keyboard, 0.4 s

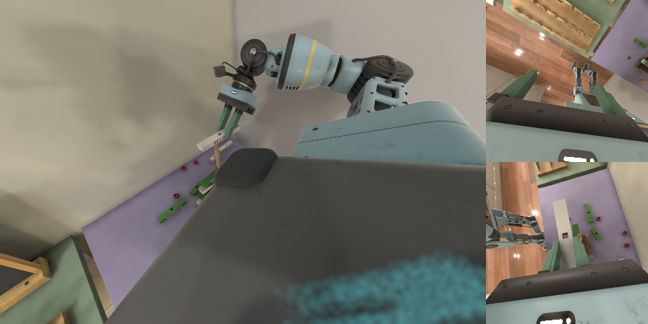R -55 276 411, -41 79 -46, -74 0 67, 25. L -418 12 -253, 0 100 0, 46 0 89, 110. Base. Head -63 45. Camera 621, 0 71 71, 100 0 0

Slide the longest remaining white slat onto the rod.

R> a7 w6 x13
